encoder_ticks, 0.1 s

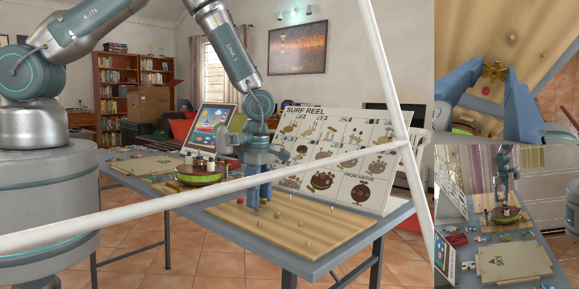R joints 36 48 103 0 30 -141, 472 -318 835, -1 1 -100, -96 -26 1, 45. Torso joints 226. Base. Camera -56 -884 1111, 58 80 -16, 81 -59 1
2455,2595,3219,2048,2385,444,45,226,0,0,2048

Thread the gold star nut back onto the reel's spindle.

2446,2536,3246,2049,2409,446,35,226,0,0,2048
